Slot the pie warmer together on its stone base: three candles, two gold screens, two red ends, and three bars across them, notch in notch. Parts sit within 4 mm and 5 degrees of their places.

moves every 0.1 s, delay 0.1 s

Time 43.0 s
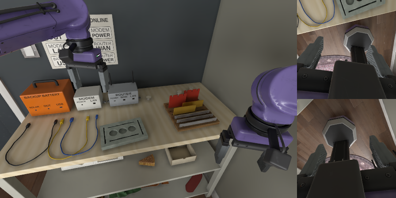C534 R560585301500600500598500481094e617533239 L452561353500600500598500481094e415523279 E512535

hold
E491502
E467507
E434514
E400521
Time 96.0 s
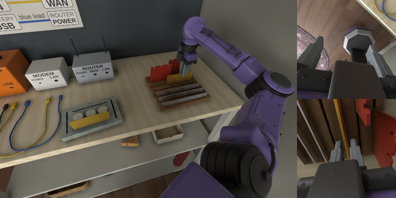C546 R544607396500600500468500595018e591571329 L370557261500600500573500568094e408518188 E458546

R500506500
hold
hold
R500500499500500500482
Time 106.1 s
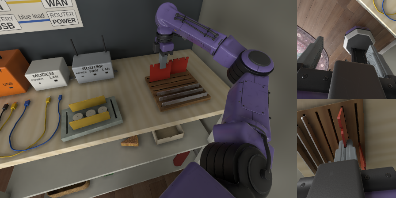C546 R516594395500600500467500594004e575559337 L370557261500600500573500568094e408518188 E458546

R457480471500481500500
R454485470500479500500
R453489469500478500500
R454490469500477501500
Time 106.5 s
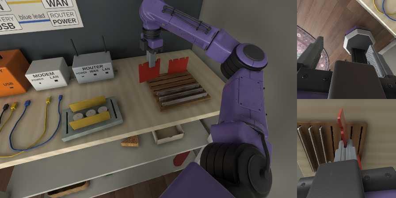C546 R499587384501600500443500582004e567554339 L370557261500600500573500568094e408518188 E458546

R454491468500477501500
R454491469500477501500e473492505
R453491469500477500500e469492504
R453491469499477500500e467493503
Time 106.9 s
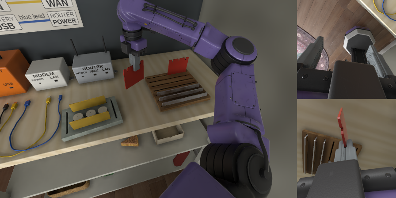C546 R482584372500600500422500562004e557550341 L370557261500600500573500568094e408518188 E458546

R453491469500478500500e465492502
R454491468500478500500
R454491469500478501500
R454492469500477501500
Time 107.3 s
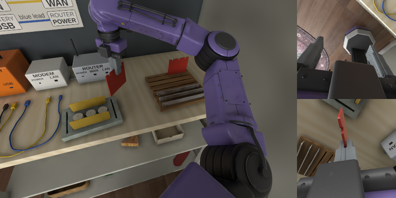C546 R468581362501600500409500541004e548547341 L370557261500600500573500568094e408518188 E458546

R453492469500477501500
R453492469500477500500e457496493
R453491469500478500500e456498491
R454492469500478500500e456499488
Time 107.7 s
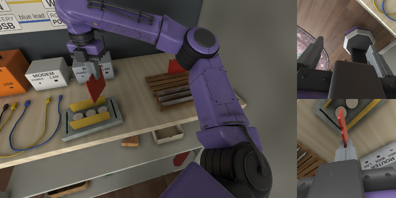C546 R451578350500600500401500513004e533545339 L370557261500600500573500568094e408518188 E458546

R454494468500477501500e456500486
R454498468500477501500e455504484
R454506469500477501500
R457515472500478500500
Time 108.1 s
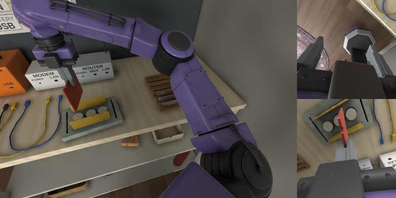C546 R434576339500600500401500484004e516545334 L370557261500600500573500568094e408518188 E458546

R464528477500481500500
R473538482500485501500
R484539490500491501500
R493532496e497519505
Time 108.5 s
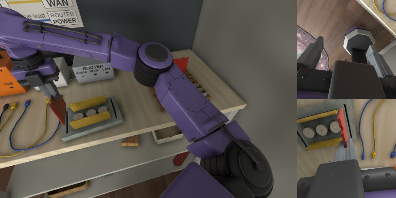C546 R422587330501600500407500462004e504550329 L370557261500600500573500568094e408518188 E458546

R499518500e501513505
R501508500
hold
hold
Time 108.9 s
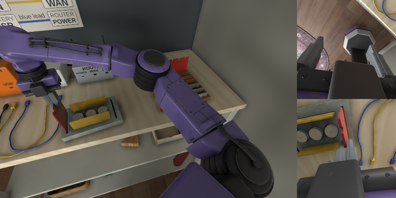C546 R421594329500600500408500461004e503555330 L370557261500600500573500568094e408518188 E458546

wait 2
R500501500
R500503500
R500506500501500500500
R500506500
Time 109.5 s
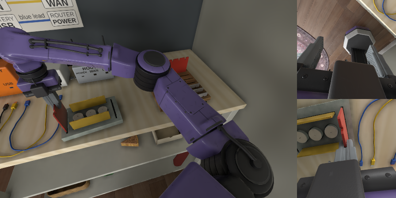C546 R421594329500600500408500461004e503556330 L370557261500600500573500568094e408518188 E458546

R500506500
R500506500
R500507500
R500506500
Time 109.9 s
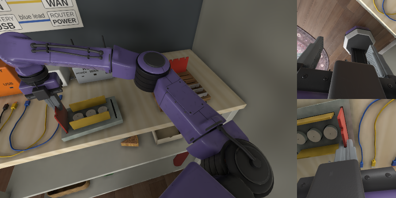C546 R420597329500600500408500461004e503557331 L370557261500600500573500568094e408518188 E458546

R500506500
R500506500
R500505500
hold
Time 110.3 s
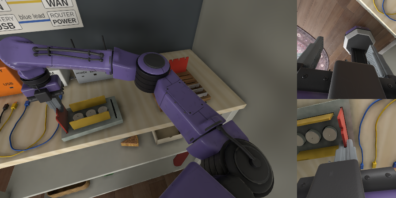C546 R420599329500600501408500461004e503558331 L370557261500600500573500568094e408518188 E458546

hold
R500501500500500500514
hold
hold
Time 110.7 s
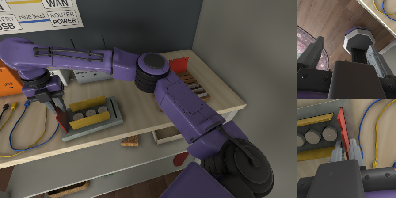C546 R420600330500600500408500461018e503558331 L370557261500600500573500568094e408518188 E458546

R501500500
R501495500
R501484500
R504474502500501500500
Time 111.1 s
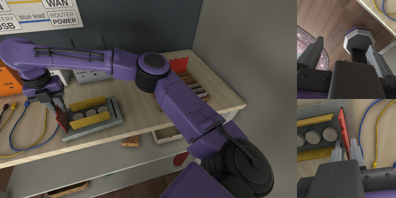C546 R421599330500600500408500461018e503558331 L370557261500600500573500568094e408518188 E458546

R513469508500503500500
R526472517500507500500e523487510
R540480527500513500500e537491518
R549489533500518500500e546494521
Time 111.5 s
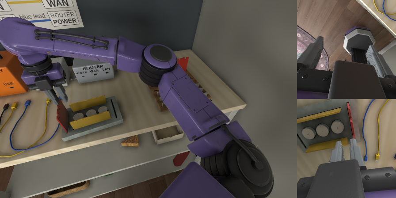C546 R426589334500600500406500466018e507553332 L370557261500600500573500568094e408518189 E458546

R553495536500521500500e551495520
R553497535499522500500e551497516
R553498535499521499500e549500513
R554499536500521499500
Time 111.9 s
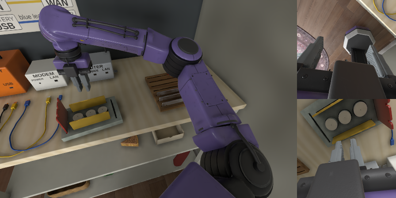C546 R447586348499600500400499494018e529551341 L370557261500600500573500568094e408518188 E458546

R554499536500521499500
R554500536500522499500
R554499535499522499500
R554500536500521499500e540506500
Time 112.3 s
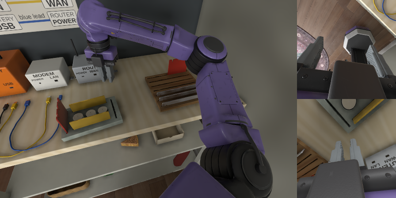C546 R464586359500600500401499517018e542551342 L370557261500600500573500568094e408518188 E458546

R553500536500521500500
R553500536500521500500
R553499536500522500500
R554499535500521499500
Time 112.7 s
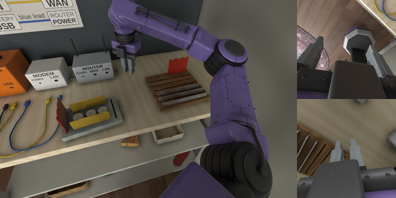C546 R483586373499600500409499543018e556553342 L370557261500600500573500568094e408518188 E458546

R554499535500521499500e526508495
R553499535500521499500
R553500536500521499500
R553500536500521499500
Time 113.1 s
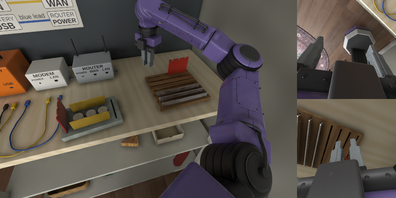C546 R502586386500600500424500565018e567556340 L370557261500600500573500568094e408518188 E458546

R553499535500521500500
R553499535500521500500
R553500535500521500500
R552503535500521499500e502505500
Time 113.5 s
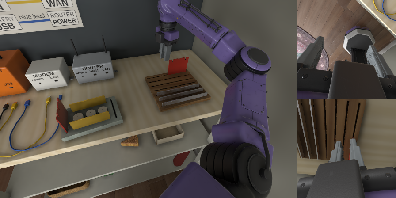C546 R521586399499600499444500583018e572557338 L370557261500600500573500568094e408518188 E458546

R550506534501520499500
R543510529501517499500
R531514521501512500500
R518514512
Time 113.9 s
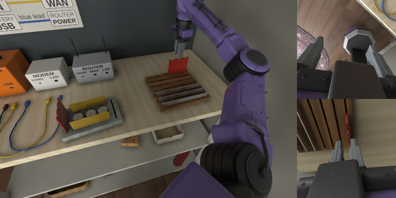C546 R538588411499600499465500594018e572558339 L370557261500600500573500568094e408518188 E458546

R507509505
hold
R499500500
hold
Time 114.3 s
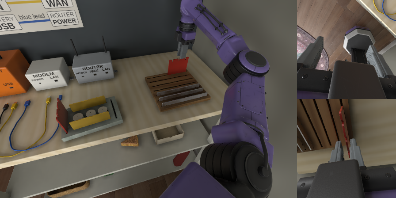C546 R541591413499600500468500595018e573560339 L370557261500600500573500568094e408518188 E458546

hold
R500504500500500499500
R499508500
R500511500
R500512500
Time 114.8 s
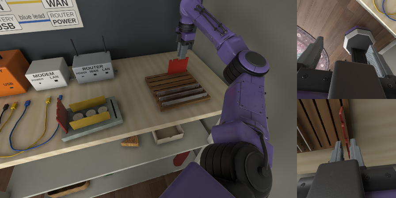C546 R541593413500600500468500595018e573560339 L370557261500600500573500568094e408518188 E458546

R500512500
R500512500
R500511500
R500510500
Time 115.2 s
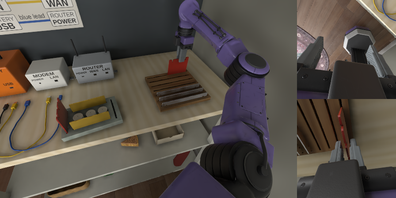C546 R541597413500600500468500595018e574562339 L370557261500600500573500568094e408518188 E458546

hold
R500503500
hold
R500500499500500500482
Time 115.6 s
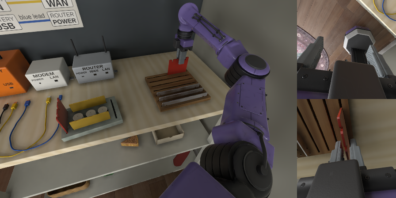C546 R541600413500600500468500595018e575562338 L370557261500600500573500568094e408518188 E458546

hold
hold
hold
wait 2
R497489498
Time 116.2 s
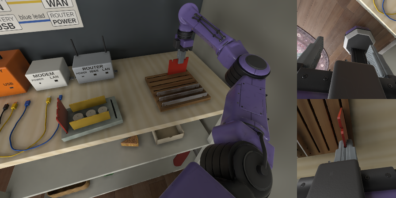C546 R541600413500600500468500595004e575562338 L370557261500600500573500568094e408518188 E458546

R493478495500499500500
R482474486500493500500
R473480477500487500500
R466487472500481500500
